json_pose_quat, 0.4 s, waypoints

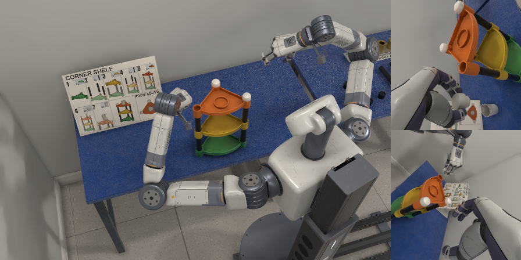R 409 -112 477, 36 0 -93, 34 93 13, 60, tips 15 9 124, 24 84 125, 7 84 125, -10 40 66, -21 39 59. L 499 271 351, 42 12 -90, -26 97 1, 27, tips 15 -24 124, 24 -66 126, 6 -66 125, -10 -42 56, -22 -42 51. Base. Camera -434 703 1632, 51 -28 -81, -52 -86 -3
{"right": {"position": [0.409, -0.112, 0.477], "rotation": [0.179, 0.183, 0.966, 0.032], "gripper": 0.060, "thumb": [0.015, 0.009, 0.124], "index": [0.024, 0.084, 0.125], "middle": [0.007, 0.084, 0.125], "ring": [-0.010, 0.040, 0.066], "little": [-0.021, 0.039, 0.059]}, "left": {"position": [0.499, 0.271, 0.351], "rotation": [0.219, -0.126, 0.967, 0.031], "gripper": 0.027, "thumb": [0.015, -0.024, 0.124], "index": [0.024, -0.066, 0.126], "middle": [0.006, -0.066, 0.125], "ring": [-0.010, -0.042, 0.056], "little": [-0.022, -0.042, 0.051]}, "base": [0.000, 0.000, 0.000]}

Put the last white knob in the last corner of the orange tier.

{"right": {"index": [0.024, 0.085, 0.125]}, "left": {"position": [0.476, 0.200, 0.372], "rotation": [0.218, -0.126, 0.967, 0.030], "gripper": 0.013, "thumb": [0.016, -0.041, 0.120], "index": [0.022, -0.057, 0.124], "middle": [0.006, -0.058, 0.122], "ring": [-0.011, -0.042, 0.056]}}
